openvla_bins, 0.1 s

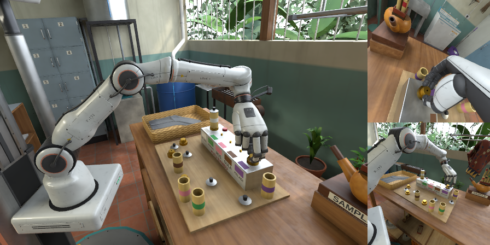R 263 119 739, 9 91 41, 2 41 -91, 22, tips 16 44 175, 34 86 178, 9 88 178, -14 61 79, -31 60 72. Base. Camera 568, -7 -91 -42

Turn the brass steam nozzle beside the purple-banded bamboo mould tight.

128 128 128 129 135 131 13 128 130 127 128 127 128 128 127 128 128 128 128 128 128 128 128 128 128
